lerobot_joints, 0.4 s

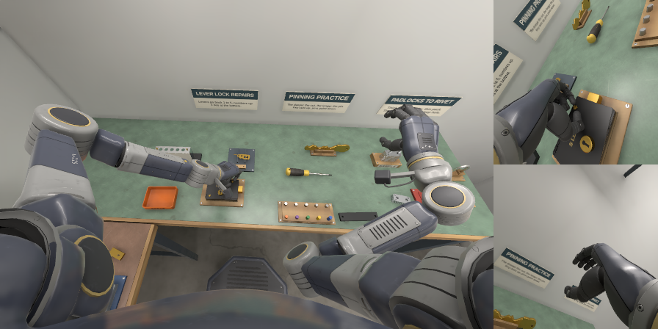R joints -38 17 89 123 50 -66 -53, 479 -358 354, 77 -4 -64, 64 -3 77, 50, tips 15 14 124, 21 79 126, 4 79 125, -12 80 122, -28 82 109. L joints 31 76 -138 89 10 -22 86, 449 85 34, 0 0 -100, -77 64 0, 6, tips 18 -32 106, 18 -63 108, 7 -44 74, -10 -41 66, -21 -39 60. Torso joints 773. Base. Head 3 58. Camera 102 4 739, 53 3 -85, 5 -100 0
{"right_j1.pos": -37.8, "right_j2.pos": 17.2, "right_j3.pos": 89.2, "right_j4.pos": 123.3, "right_j5.pos": 49.7, "right_j6.pos": -66.0, "right_j7.pos": -53.1, "right_grip.pos": 52, "right_thumb_x.pos": 14.5, "right_thumb_y.pos": 14.2, "right_thumb_z.pos": 124.5, "right_index_x.pos": 21.0, "right_index_y.pos": 79.3, "right_index_z.pos": 125.7, "right_middle_x.pos": 4.1, "right_middle_y.pos": 79.5, "right_middle_z.pos": 125.2, "right_ring_x.pos": -12.4, "right_ring_y.pos": 80.1, "right_ring_z.pos": 121.7, "right_little_x.pos": -27.5, "right_little_y.pos": 81.8, "right_little_z.pos": 109.4, "left_j1.pos": 31.5, "left_j2.pos": 76.1, "left_j3.pos": -138.2, "left_j4.pos": 89.4, "left_j5.pos": 9.6, "left_j6.pos": -22.4, "left_j7.pos": 86.1, "left_grip.pos": 6, "left_thumb_x.pos": 17.6, "left_thumb_y.pos": -32.1, "left_thumb_z.pos": 106.0, "left_index_x.pos": 18.2, "left_index_y.pos": -62.6, "left_index_z.pos": 107.7, "left_middle_x.pos": 6.6, "left_middle_y.pos": -43.6, "left_middle_z.pos": 73.9, "left_ring_x.pos": -9.7, "left_ring_y.pos": -40.5, "left_ring_z.pos": 66.1, "left_little_x.pos": -21.4, "left_little_y.pos": -39.1, "left_little_z.pos": 59.6, "t1.pos": 772.7, "forward.pos": 0.0, "left.pos": 0.0, "turn_left.pos": 0.0, "pan.pos": 3.1, "tilt.pos": 58.0}

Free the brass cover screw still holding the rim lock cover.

{"right_j1.pos": -37.8, "right_j2.pos": 17.1, "right_j3.pos": 89.2, "right_j4.pos": 123.4, "right_j5.pos": 49.7, "right_j6.pos": -66.0, "right_j7.pos": -53.1, "right_grip.pos": 52, "right_thumb_x.pos": 14.6, "right_thumb_y.pos": 13.8, "right_thumb_z.pos": 124.5, "right_index_x.pos": 21.0, "right_index_y.pos": 79.5, "right_index_z.pos": 125.7, "right_middle_x.pos": 4.0, "right_middle_y.pos": 79.0, "right_middle_z.pos": 125.4, "right_ring_x.pos": -12.4, "right_ring_y.pos": 79.9, "right_ring_z.pos": 121.7, "right_little_x.pos": -27.4, "right_little_y.pos": 82.2, "right_little_z.pos": 108.7, "left_j1.pos": 23.4, "left_j2.pos": 80.6, "left_j3.pos": -141.4, "left_j4.pos": 69.1, "left_j5.pos": -10.0, "left_j6.pos": 28.2, "left_j7.pos": 73.7, "left_grip.pos": 6, "left_thumb_x.pos": 18.2, "left_thumb_y.pos": -31.8, "left_thumb_z.pos": 106.3, "left_index_x.pos": 18.2, "left_index_y.pos": -62.6, "left_index_z.pos": 107.6, "left_middle_x.pos": 6.6, "left_middle_y.pos": -43.1, "left_middle_z.pos": 73.6, "left_ring_x.pos": -9.8, "left_ring_y.pos": -40.8, "left_ring_z.pos": 66.0, "left_little_x.pos": -20.9, "left_little_y.pos": -39.2, "left_little_z.pos": 60.1, "t1.pos": 772.7, "forward.pos": 0.0, "left.pos": 0.1, "turn_left.pos": 0.0, "pan.pos": 3.2, "tilt.pos": 58.0}
